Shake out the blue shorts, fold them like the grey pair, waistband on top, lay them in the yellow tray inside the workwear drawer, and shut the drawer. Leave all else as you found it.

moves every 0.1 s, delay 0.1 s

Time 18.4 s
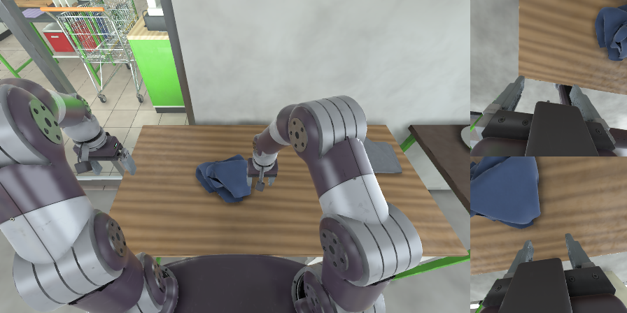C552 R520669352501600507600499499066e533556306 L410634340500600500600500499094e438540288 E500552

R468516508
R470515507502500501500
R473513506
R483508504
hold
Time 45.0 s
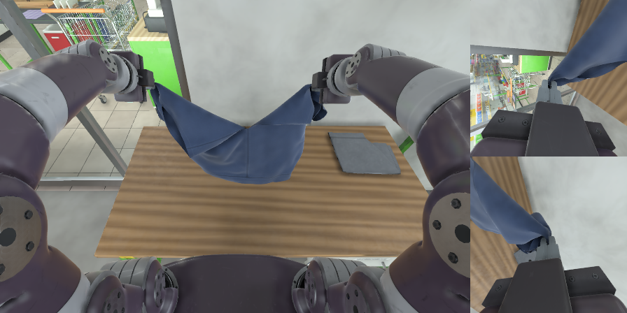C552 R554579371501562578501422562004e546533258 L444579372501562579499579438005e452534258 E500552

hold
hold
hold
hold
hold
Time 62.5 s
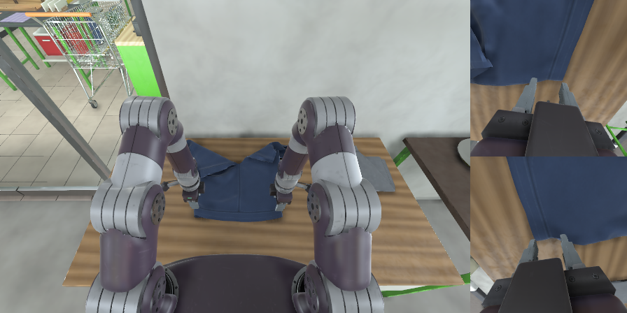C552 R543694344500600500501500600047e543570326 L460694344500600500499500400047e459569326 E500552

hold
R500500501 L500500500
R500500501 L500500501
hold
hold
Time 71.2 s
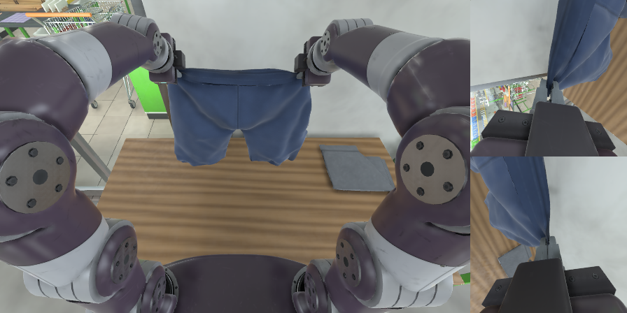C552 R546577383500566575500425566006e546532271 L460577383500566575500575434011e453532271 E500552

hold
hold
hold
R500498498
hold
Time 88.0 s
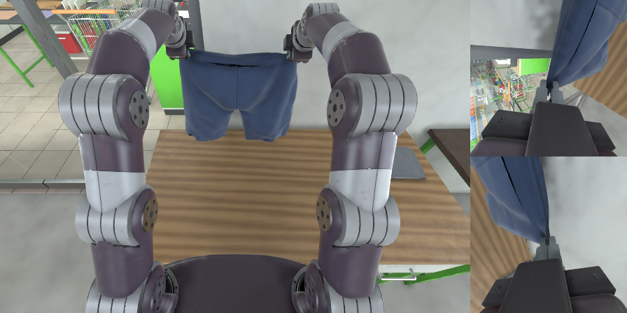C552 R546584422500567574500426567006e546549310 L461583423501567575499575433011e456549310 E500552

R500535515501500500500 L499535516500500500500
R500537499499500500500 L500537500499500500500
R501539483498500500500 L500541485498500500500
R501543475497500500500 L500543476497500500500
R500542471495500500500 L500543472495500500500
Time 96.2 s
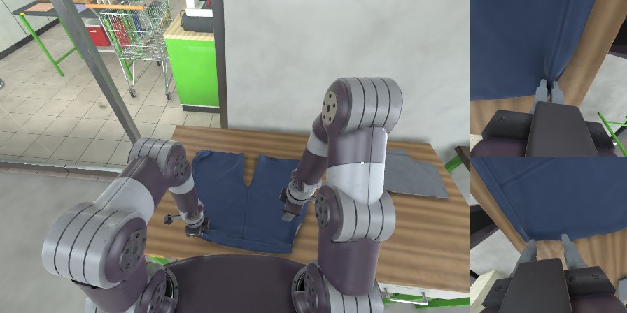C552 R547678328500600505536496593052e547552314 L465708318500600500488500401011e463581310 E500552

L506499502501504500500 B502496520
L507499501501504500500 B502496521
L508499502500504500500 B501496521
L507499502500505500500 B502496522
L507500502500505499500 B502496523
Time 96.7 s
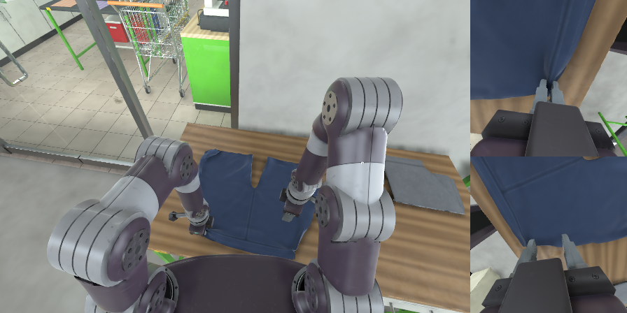C552 R547678328500600505536496593052e546552314 L469708320500600500480500402011e467581310 E500552

L508500502500504499500 B502496523
L508500502500504500500 B502496523
L508499501500505500500 B502496524
L509499502500505500500 B502496525
L509499501500505500500 B502495525
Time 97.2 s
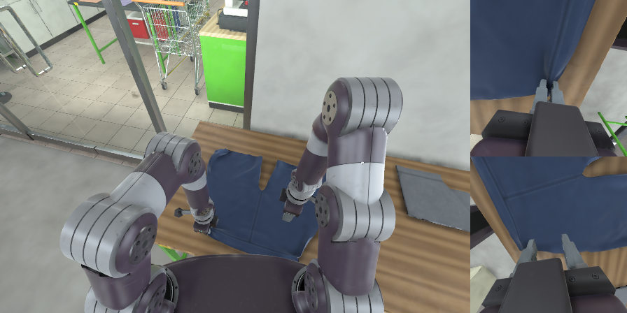C552 R547678327500600505536496593052e547552313 L473708321500600500472500404011e470581312 E500552

L509499501500505500500 B503495525
L509499501500505500500 B503495525
L509500501500505499500 B502496525
L508500501501505499500 B502496526
L508499501501506500500 B502495526
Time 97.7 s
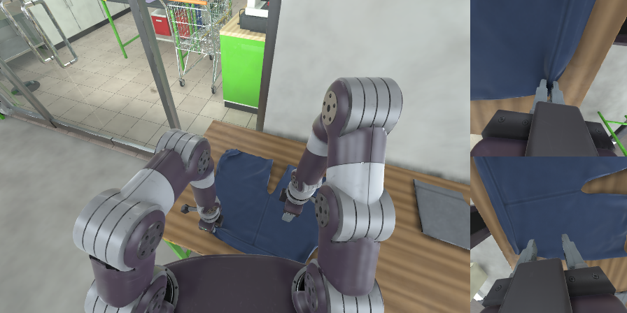C552 R547678327500600505536496593052e546552313 L478708322500600499463499407011e474581314 E500552

L509499500500506500500 B502495526
L510499500500505500500 B502495526
L509499500500505500500 B503496525
L508499500500505500500 B503496525
L508500500500505499500 B502496525
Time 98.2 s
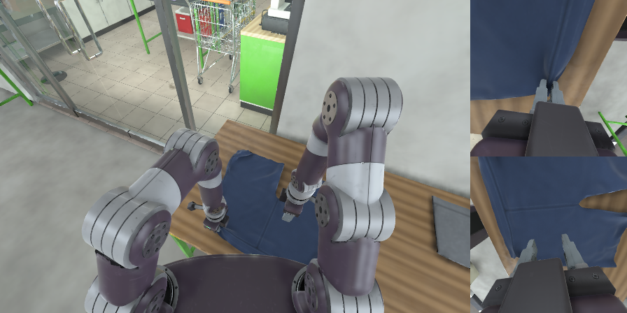C552 R547678328500600505536496593052e546552314 L483708323500600500454500411011e479581314 E500552

L509500500500505499500 B502495525
L509499499500505500500 B502495524
L509499499500505500500 B502495524
L508499499500505500500 B502496524
L507500499500504500500 B502496523
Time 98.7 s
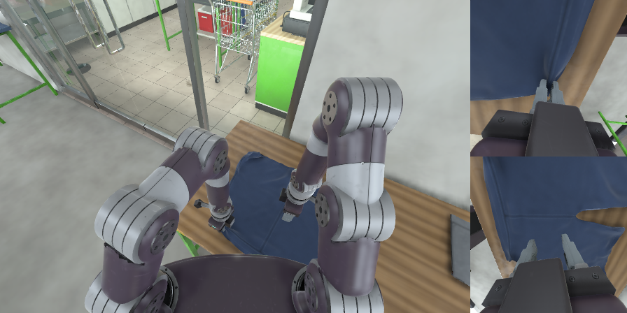C552 R547678328500600505536496593052e547552313 L487708323500600500446500416011e483581315 E500552

L507500499500504500500 B502496522
L508499499501504499500 B502496522
L508499498501504499500 B502496521
L507499498500504500500 B502496520
L506500498500504500500 B502497520
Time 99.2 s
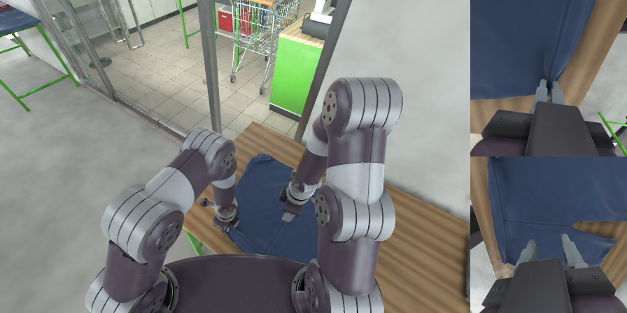C552 R547678327500600505536496593052e547552313 L492708323500600500440500420011e487581314 E500552

L506500499500504500500 B502497519
L506499498500504500500 B502497518
L506499498500504500500 B502497517
L505499498500503500500 B501497516
L504500498500503500500 B501497515
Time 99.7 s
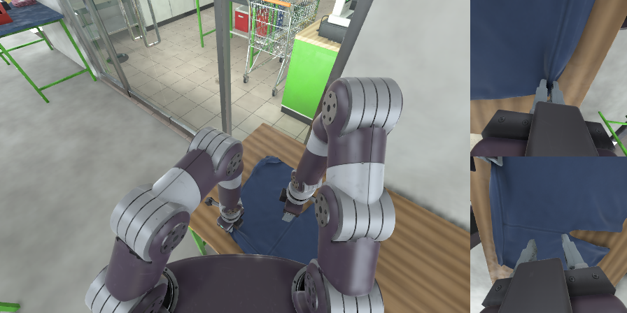C552 R547678327500600505536496593052e547552313 L495708322500600500434500425011e490581314 E500552

L504499498500503500500 B501497514
L505499499500503499500 B501498513
L504500498500502499500 B501498512
L503500498500502500500 B501498511
L502499498500502500500 B501498510
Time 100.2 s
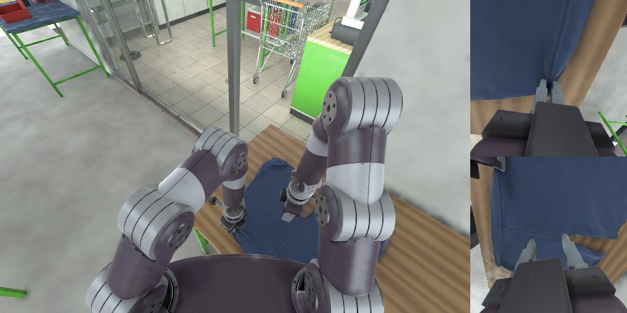C552 R547678327500600505536496593052e547552313 L498708322500600500430500428011e492581314 E500552

L502499498 B501498509
L502499499500501500500 B501499508
L502500499500501500500 B501499506
L501499499501501500500 B500499505
L500499499501501500500 B500499504
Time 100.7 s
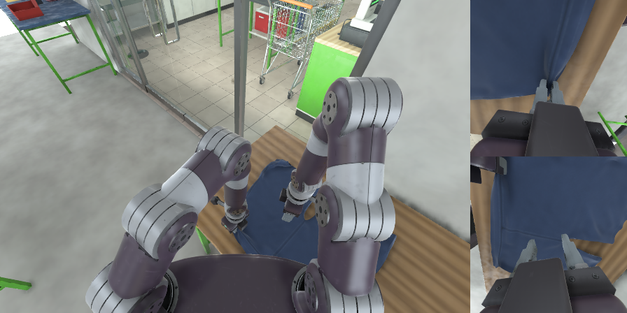C552 R547678327500600505536496593052e547552313 L499708321500600500428500430011e494581314 E500552

L501499499
B500500501
hold
L499499499
hold
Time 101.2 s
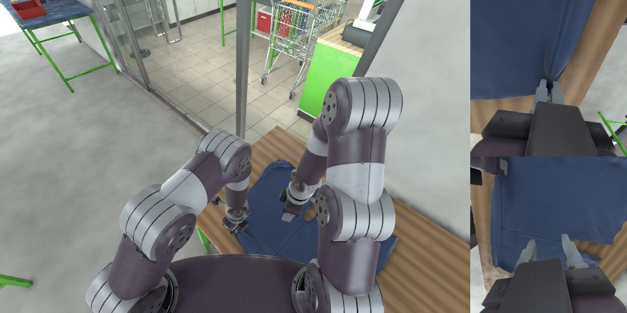C552 R547678327500600505536496593052e547552313 L500708321500600500428500431011e494581313 E500552

hold
hold
R500501505501505500509
R501502512501510500500
R501502515501512500500
R501502516501513500500
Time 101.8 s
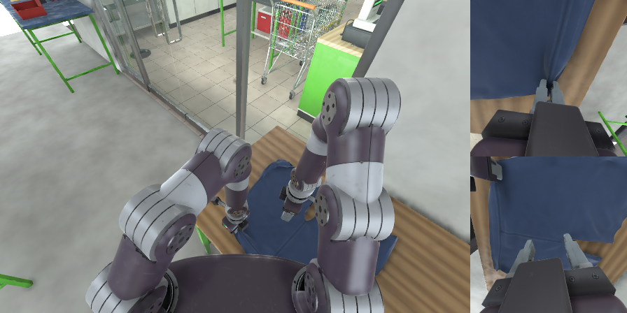C552 R547679331500600506545495589061e547554315 L500708321500600500428500431011e494581313 E500552

R501502516501514501500
R502502517501514501500
R502502517501514501500
R502503518501514501500
R502503519501515501500
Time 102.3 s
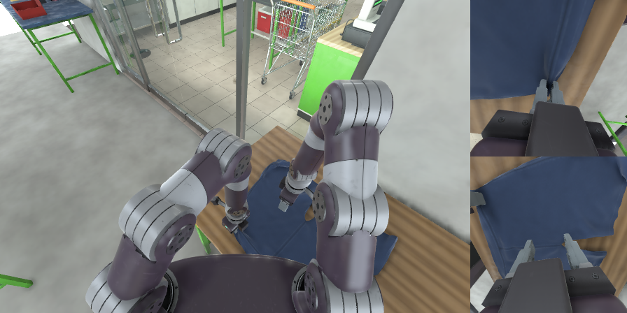C552 R548680339500600507564494577061e547556317 L500708321500600500428500431011e494581313 E500552

R502502519502515500500
R501502519502515500500
R501503520502516500500
R502503520501516501500
R502503520502516501500
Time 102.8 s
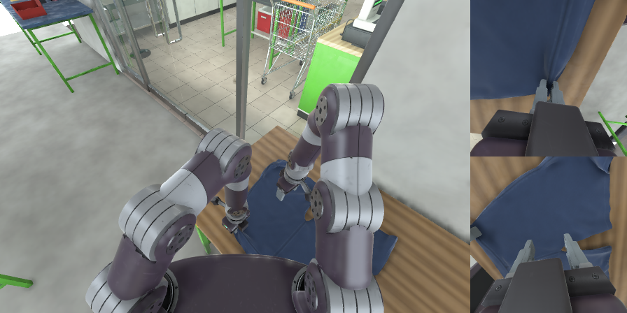C552 R549682350502600508583494556061e548560321 L500708321500600500428500431011e494581313 E500552

R502503520502517500500
R502503521502517500500
R502503520502516501500
R502503520502516501500
R502503521501517500500
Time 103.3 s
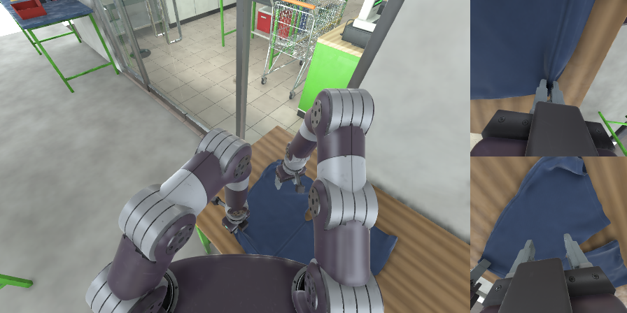C552 R551684361503599510596494528061e548565325 L500708321500600500428500431011e494581313 E500552

R502503521501517500500
R501503521502516500500
R502503520502516500500
R502503519502516501500
R502502520502517501500
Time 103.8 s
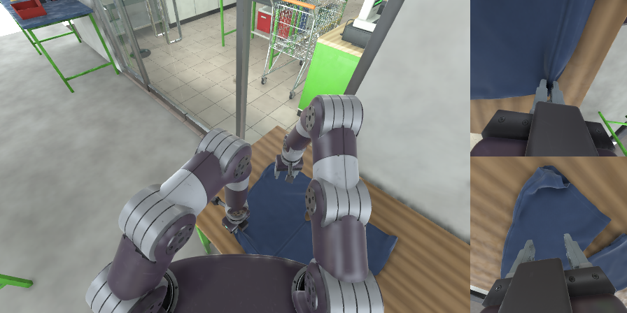C552 R552687373506599511600495494061e548572329 L500708321500600500428500431011e494581313 E500552

R502502520502516500500
R502503519502516500500
R501503519502516500500
R502503519501515501500
R502503519501514501500
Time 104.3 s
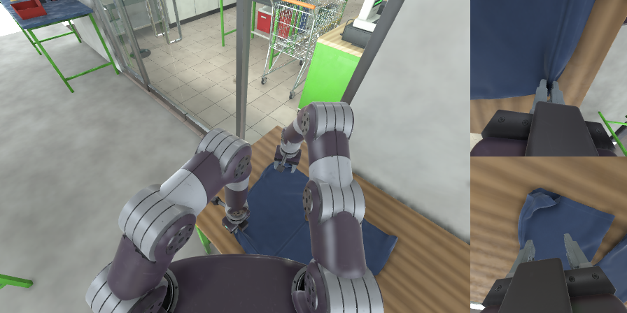C552 R554689383508599511594496467061e548578332 L500708321500600500428500431011e494581313 E500552

R502503518502515500500
R501502517502514500500
R501502516502514500500
R501502516502513500500
R501502516502513500500
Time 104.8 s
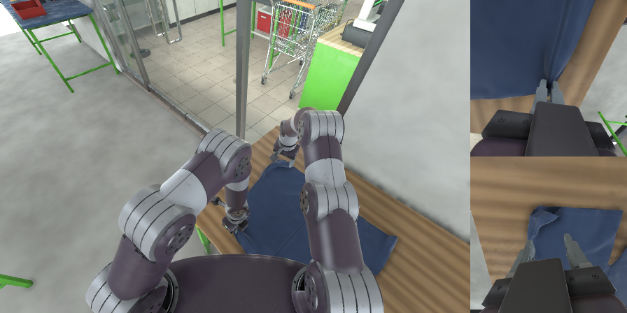C552 R555690393509599510582498443061e548587336 L500708321500600500428500431011e494581313 E500552

R501502515501512501500
R501502513501511501500
R501501508501507500500
hold
hold
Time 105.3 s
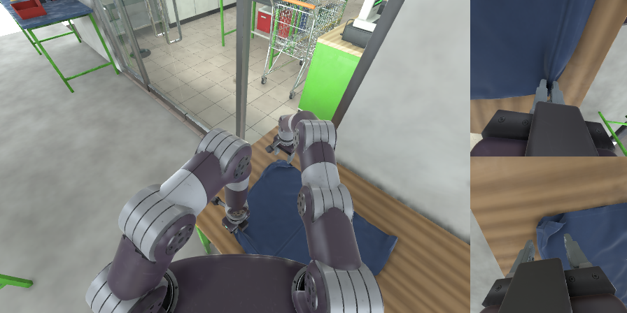C552 R556692400511599510569500428061e548596338 L500708321500600500428500431011e494581313 E500552

hold
hold
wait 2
R499499498
hold
hold
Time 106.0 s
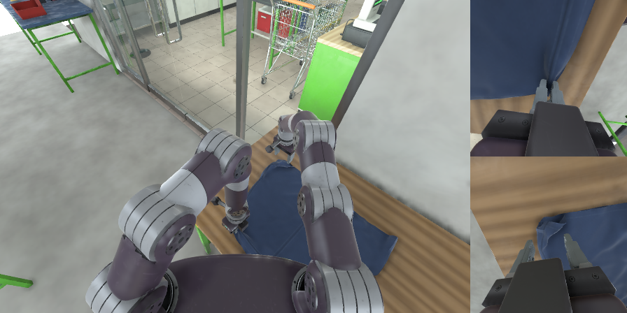C552 R556692400511599510569500428061e548595338 L500708321500600500428500431011e494581313 E500552

R499498499
R498499500500500500478
R497504502501502500500
R495510505501504500500
R494514506501505500500
R494515505501505501500
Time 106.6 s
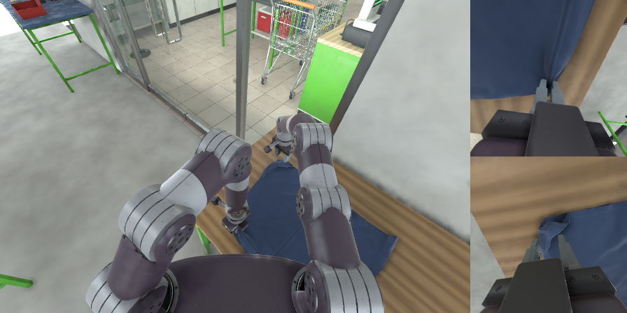C552 R554695402511599510566500425039e547599338 L500708321500600500428500431011e494581313 E500552

R495516503501504501500
R497517501501503500500
R499518500500502500500
R499517499
R500516499
